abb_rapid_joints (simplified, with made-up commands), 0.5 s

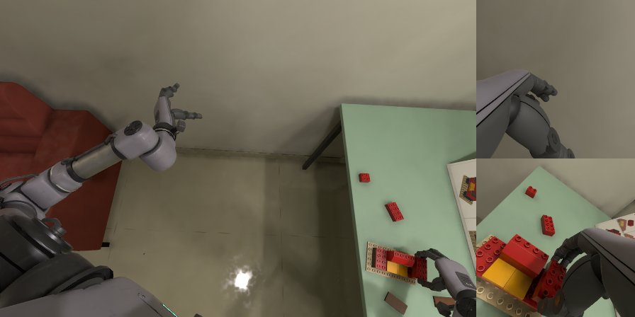R joints -1 41 89 56 -54 -22, 466 -484 67, -1 2 -100, 95 30 0, 57, tips 15 11 124, 24 83 125, 5 83 125, -12 43 56, -28 40 51. L joints -19 48 131 159 68 -53, 462 401 247, 83 -5 -56, -23 -94 -25, 96, tips 15 12 123, 26 -106 124, 5 -106 125, -16 -106 122, -40 -102 103. Torso joints 525. Base. Camera 206 31 832, 30 20 -93, 56 -83 0
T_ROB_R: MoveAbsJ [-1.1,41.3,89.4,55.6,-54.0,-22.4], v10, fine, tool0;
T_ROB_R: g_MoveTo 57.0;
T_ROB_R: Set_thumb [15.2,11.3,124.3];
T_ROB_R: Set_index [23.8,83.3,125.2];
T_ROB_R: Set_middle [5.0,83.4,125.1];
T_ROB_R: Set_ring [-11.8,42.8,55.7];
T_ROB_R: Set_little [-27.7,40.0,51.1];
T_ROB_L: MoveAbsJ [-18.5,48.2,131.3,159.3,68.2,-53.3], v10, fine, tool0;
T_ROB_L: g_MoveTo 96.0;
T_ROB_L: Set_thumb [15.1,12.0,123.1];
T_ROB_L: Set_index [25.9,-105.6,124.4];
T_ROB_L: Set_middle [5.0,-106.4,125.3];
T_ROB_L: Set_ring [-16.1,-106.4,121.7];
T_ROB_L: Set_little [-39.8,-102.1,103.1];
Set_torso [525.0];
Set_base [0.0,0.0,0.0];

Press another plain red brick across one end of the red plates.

T_ROB_R: MoveAbsJ [-2.1,40.1,90.4,53.2,-53.6,-21.5], v30, fine, tool0;
T_ROB_R: g_MoveTo 42.2;
T_ROB_R: Set_thumb [20.1,54.1,111.4];
T_ROB_R: Set_index [21.8,60.4,121.7];
T_ROB_R: Set_middle [5.0,62.0,120.0];
T_ROB_R: Set_ring [-11.7,42.9,55.7];
T_ROB_R: Set_little [-27.5,40.1,51.0];
T_ROB_L: Set_thumb [15.0,11.9,123.1];
T_ROB_L: Set_index [25.9,-105.4,124.4];
T_ROB_L: Set_middle [5.0,-106.2,125.3];
T_ROB_L: Set_little [-39.7,-102.0,103.2];
Set_base [0.2,0.1,0.0];
